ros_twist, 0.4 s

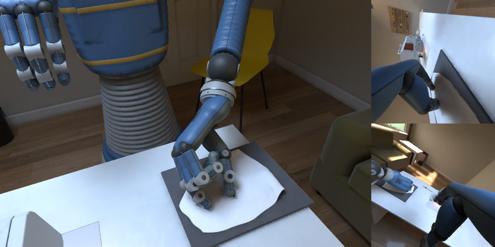R 690 -229 1062, 0 0 -100, 100 0 0, 154, tips 26 -17 196, 37 167 199, 7 168 200, -22 168 194. L 990 33 790, 74 8 -67, -13 99 -1, 18, tips 25 -44 198, 28 -106 200, 11 -70 120, -18 -65 106. Camera 1330 -140 1285, -76 25 -60, 36 93 -7

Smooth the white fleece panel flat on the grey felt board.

right_twist: {linear: {x: 0.000, y: 0.001, z: 0.000}, angular: {x: 0.00, y: 0.00, z: 0.00}}
right_gripper: {position: 0.154}
right_thumb: {thumb_x: 0.000, thumb_y: 0.000, thumb_z: 0.000}
right_index: {index_x: 0.000, index_y: 0.000, index_z: 0.000}
right_middle: {middle_x: 0.000, middle_y: 0.000, middle_z: 0.000}
right_ring: {ring_x: 0.000, ring_y: 0.000, ring_z: 0.000}
left_twist: {linear: {x: 0.004, y: -0.055, z: -0.002}, angular: {x: 0.00, y: 0.00, z: 0.00}}
left_gripper: {position: 0.018}
left_thumb: {thumb_x: 0.000, thumb_y: 0.000, thumb_z: 0.000}
left_index: {index_x: 0.000, index_y: 0.000, index_z: 0.000}
left_middle: {middle_x: 0.000, middle_y: 0.000, middle_z: 0.000}
left_ring: {ring_x: 0.000, ring_y: 0.000, ring_z: 0.000}
